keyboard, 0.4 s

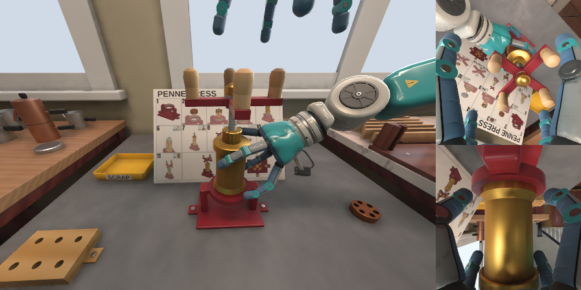R 36 177 242, -82 58 3, -44 -58 -69, 105, tips 0 -59 123, 59 0 123, 0 59 123, -59 0 123. L 74 -49 229, 0 100 0, -8 0 -100, 126, tips 0 73 123, 73 0 123, 0 -73 123, -73 0 123. Base. Head 0 28. Camera 309, 0 47 88, 100 0 0

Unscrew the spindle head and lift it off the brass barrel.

R> a13 f2 w2
